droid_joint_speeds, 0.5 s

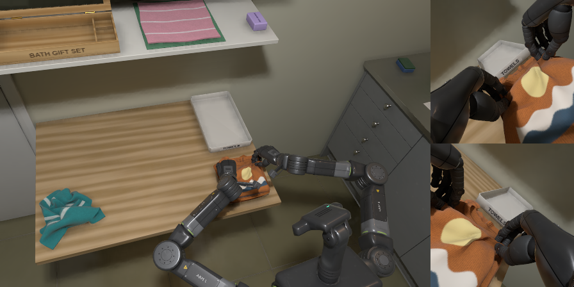R joints 120 34 -88 103 -125 63 -115, 654 -48 72, 27 16 -95, 92 24 30, 0, tips 17 44 122, 22 59 126, 4 58 126, -13 52 122, -28 54 109. L joints 105 41 -68 109 54 -68 51, 636 87 71, 28 -18 -94, -90 31 -32, 0, tips 17 -48 121, 23 -61 126, 3 -57 125, -13 -53 122, -28 -55 109. Torso joints 86. Base. Camera -48 537 1244, 56 -30 -77, -36 -93 9

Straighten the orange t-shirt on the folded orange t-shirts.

[0.02, -0.06, 0.00, -0.10, 0.13, 0.08, -0.04, 1.00, -0.002, -0.013, 0.008, 0.001, 0.006, 0.005, -0.001, 0.004, 0.002, 0.000, 0.002, 0.000, 0.000, 0.002, 0.000, 0.05, -0.07, 0.00, -0.13, 0.17, -0.12, -0.06, 1.00, -0.004, 0.025, 0.014, -0.001, -0.011, 0.006, 0.000, -0.008, 0.003, 0.000, 0.000, 0.000, 0.000, -0.002, 0.000, 0.000, 0.000, 0.000, 0.000]
